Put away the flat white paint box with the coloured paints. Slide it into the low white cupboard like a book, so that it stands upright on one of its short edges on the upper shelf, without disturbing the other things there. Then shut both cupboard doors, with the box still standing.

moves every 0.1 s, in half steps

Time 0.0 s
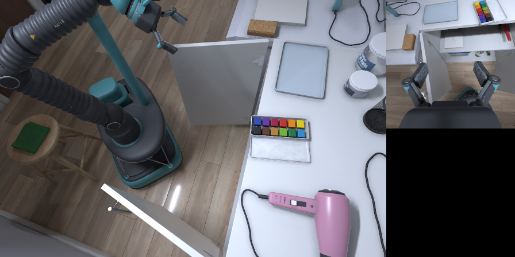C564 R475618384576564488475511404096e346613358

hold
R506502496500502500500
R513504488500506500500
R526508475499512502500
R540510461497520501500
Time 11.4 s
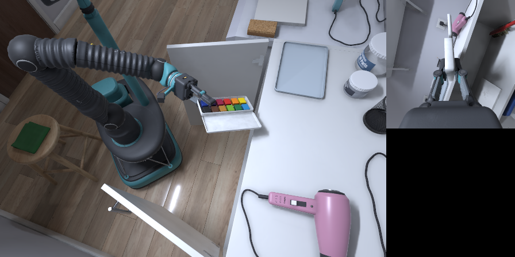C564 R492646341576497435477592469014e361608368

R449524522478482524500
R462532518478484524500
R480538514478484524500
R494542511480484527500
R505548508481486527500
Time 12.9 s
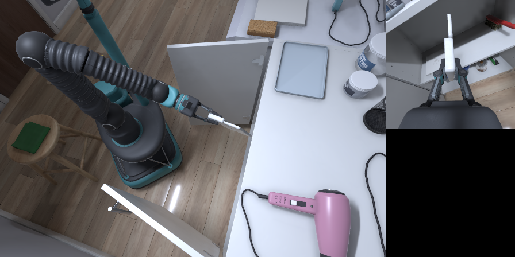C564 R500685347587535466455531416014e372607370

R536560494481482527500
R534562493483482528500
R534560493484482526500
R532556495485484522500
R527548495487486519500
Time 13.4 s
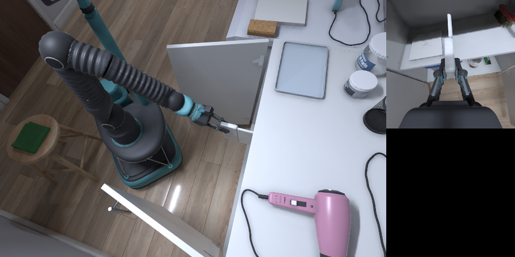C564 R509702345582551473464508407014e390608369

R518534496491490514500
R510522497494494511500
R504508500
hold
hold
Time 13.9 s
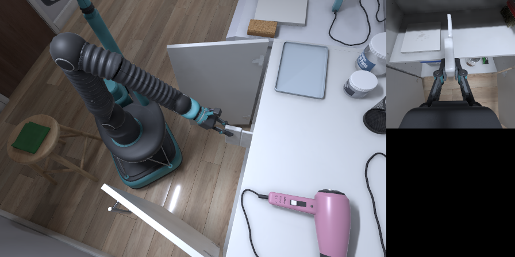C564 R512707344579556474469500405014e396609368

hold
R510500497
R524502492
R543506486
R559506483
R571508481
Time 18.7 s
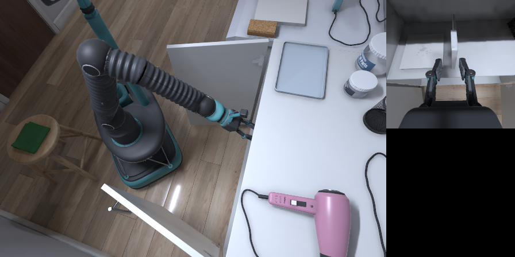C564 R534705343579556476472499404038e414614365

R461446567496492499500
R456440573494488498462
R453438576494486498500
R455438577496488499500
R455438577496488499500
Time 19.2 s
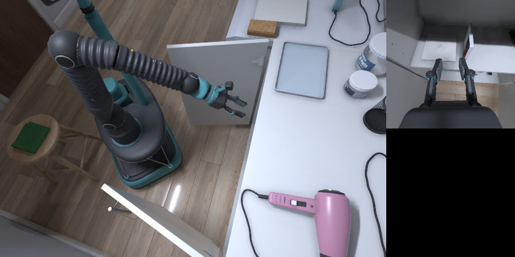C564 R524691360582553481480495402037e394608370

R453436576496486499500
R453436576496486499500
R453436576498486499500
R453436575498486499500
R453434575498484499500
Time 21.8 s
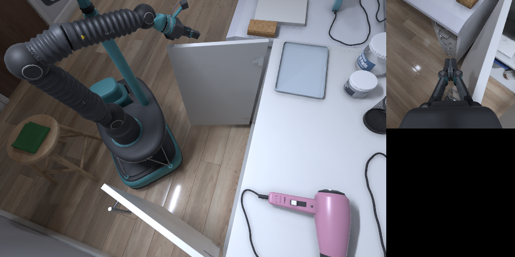C564 R481662434568567530540500408000e364608360

R500500466500502500500
R499500451501506498500
R498498431501512498500
R499500421501518498500
R503500411501520498500
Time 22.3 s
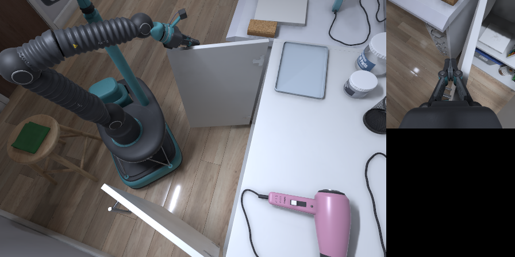C564 R481662420571566525533500406000e356610358

R507500411501520498500
R514500409499522497500
R520500411499524497500
R523500413499524497500
R528498412499524497500
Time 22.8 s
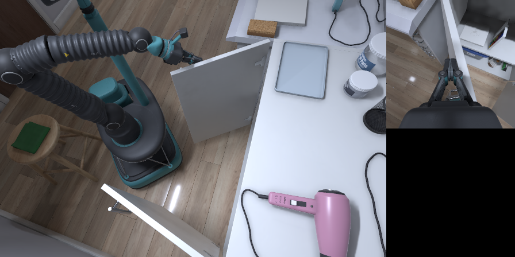C564 R484662397576564511514500401000e349611361

R535500415499526497500
R540500419500528496500
R544500420500526496500
R550498422499522497500
R551500429499520497500
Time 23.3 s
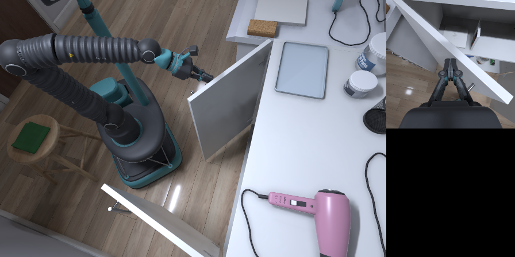C564 R495662375578563494492500400000e355609368

R553500436499516497500
R550500446499512497500
R549500454499510497500
R544500461499510497500
R542498466499508497500
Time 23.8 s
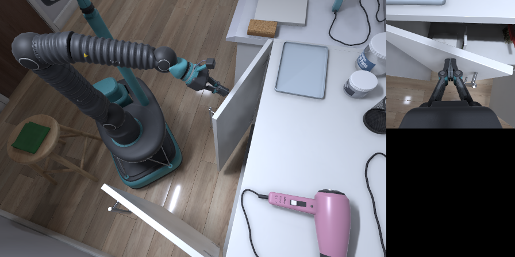C564 R508663362578561485481500402000e368607370

R539498470499506497500
R537500473499506497500
R537500475499506497500
R536500477499506497500
R537498480499506497500
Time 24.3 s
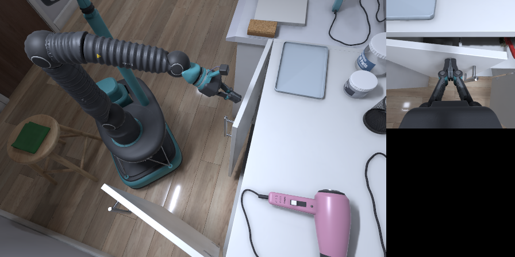C564 R517662355578560481477500403000e378607370

R537500481501506498500
R534500483501504498500
R529500485499504497500
R521498490
R515498495500502500500
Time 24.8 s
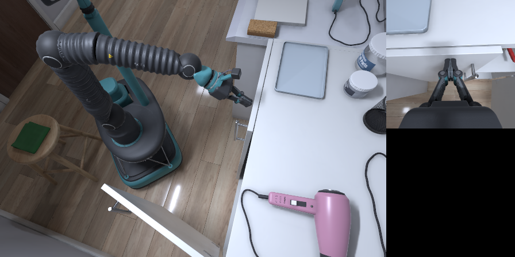C564 R526663351578559478472500404000e387607370

hold
hold
R496496499
R489492496
R474486488500504500500
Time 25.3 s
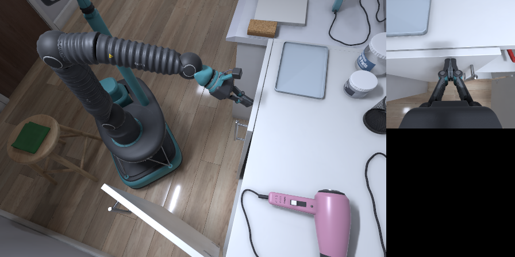C564 R526661350578559477472500404000e386607370

R460482475500508500500
R447478457502512501500
R437478441502516501500
R433482428501520503500
R431482421501522503500
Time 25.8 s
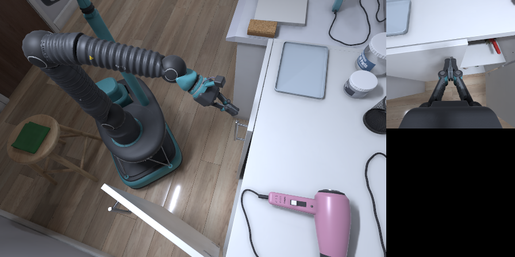C564 R512656338574560469461501408000e374607371

R432484419501524503500
R429484421499524502500
R429484421499524502500
R429484421500524500500
R429484421502524501500
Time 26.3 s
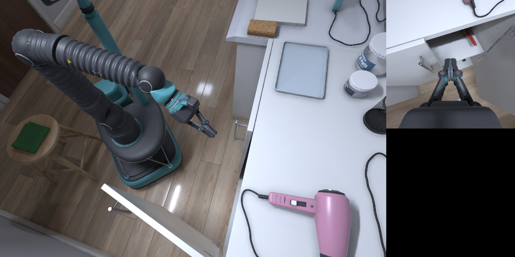C564 R493652317566561455443501418000e364608375

R426484422501524503500
R426484422499524502500
R426484422499524502500
R426486422499526502500
R426486422499526502500
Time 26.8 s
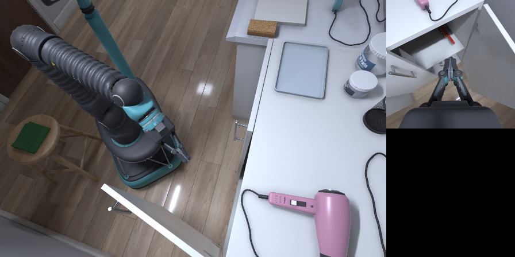C564 R474649297555562443427502432000e360609381

R426486422499526502500
R425488421499526502500
R424492423499526502500
R424496423501526503500
R424502423501524503500
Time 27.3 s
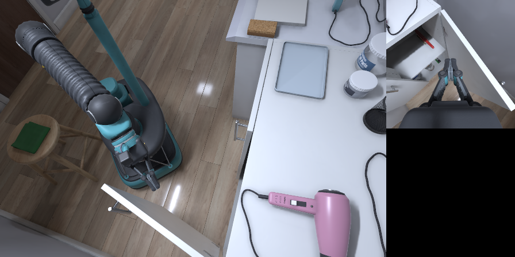C564 R454646277540563433414501449000e363609385

R426510424501524503500
R426520428501524503500
R429532431501524503500
R434544437503520503500
R442550444504518501500
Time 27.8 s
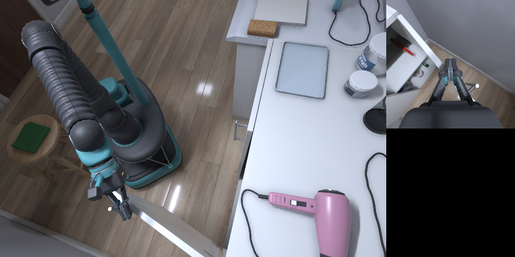C564 R436652259525565428406501467000e370608383

R453548455504516501500
R464542465503512503500
R474530478501508503500
R484518486
R491508495500502500500
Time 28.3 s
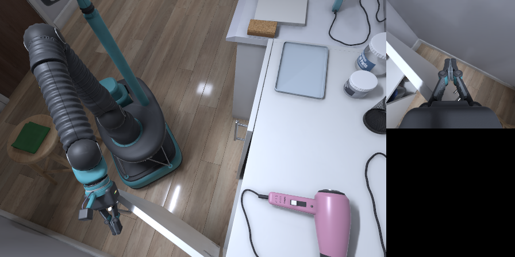C564 R427662251518567428403500476000e373607378

hold
R500500500
hold
hold
R504500506
R509500516
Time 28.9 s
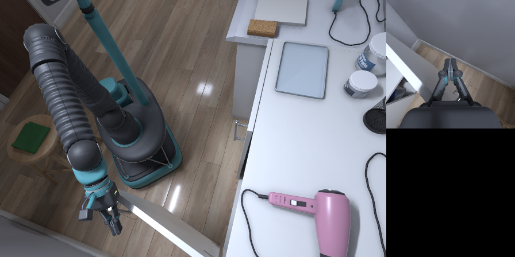C564 R427662252518567428403500476000e373607378

R518500532500496500500
R528498546500492500500
R537500562498486499500
R546500572498482499500
R553500577498478499500
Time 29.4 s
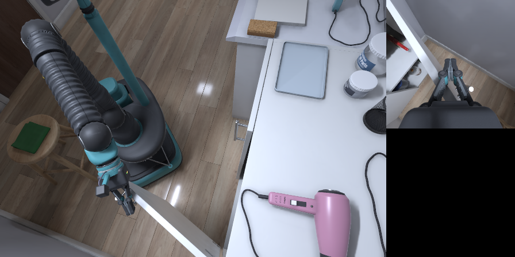C564 R436662267525566429406500466000e367609385

R560500573498476499500
R566502571498476499500
R569502568499476497500
R573500563499476497500
R577500556499476497500
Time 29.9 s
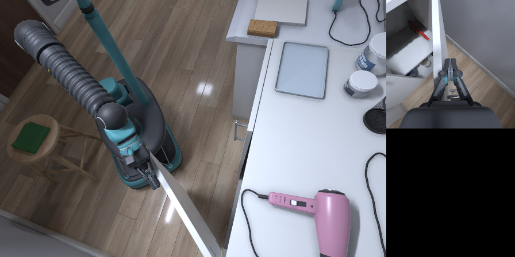C564 R454662284540564435415500447000e360610387

R583500552499476497500
R585500546499476497500
R587500541497476497500
R587500536497476497500
R585500529499480497500
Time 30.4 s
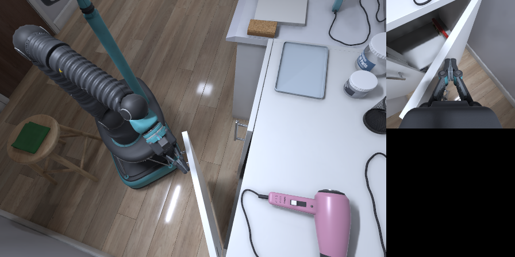C564 R476662295554562443428500431000e363608379

R579500523499484497500
R571502515499488497500
R562500510499490497500
R557500506499492497500
R552500504499492497500
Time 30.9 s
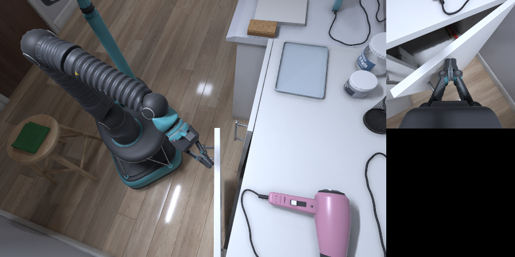C564 R492662298560561447434500425000e373607372

R548500503499492497500
R547500500499494497500
R546500498498494499500
R544500497498494499500
R539500497501494498500
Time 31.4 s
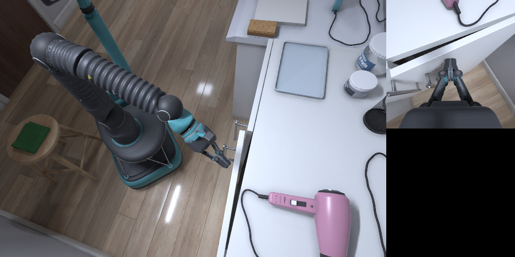C564 R506662298564559451439500421000e383607368

R536500496501496498500
R525498496
R516498497498498499500
R507498498
hold
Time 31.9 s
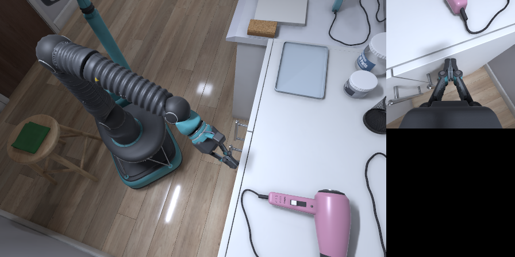C564 R511662298565559452440500420000e387608366

R500500500
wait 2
R493496502
R482490504500500500540
R464476510500500500540
R450464516500500500540
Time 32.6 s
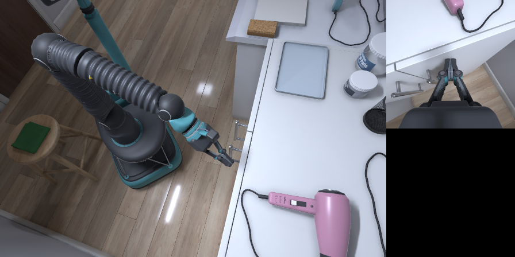C564 R506659299565559452441500420000e383607367

R440450518500500500540
R436444519502500501540
R436442519502500501540
R439446516500500500540
R453458513500500500540
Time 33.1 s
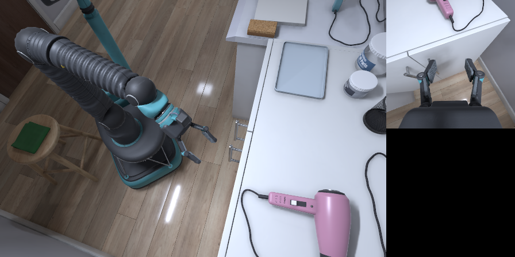C564 R489645304565558452441500420073e367608376

R469472508500500500532
R488486504
hold
hold
hold
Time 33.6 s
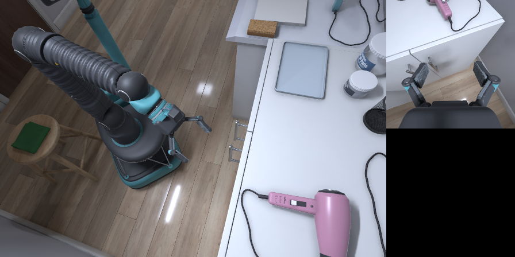C564 R487642305565558452441500419096e363608378

hold
hold
hold
hold
hold
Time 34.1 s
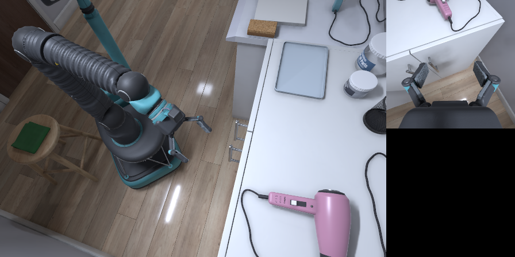C564 R487642305565558452441500420096e363608378

done
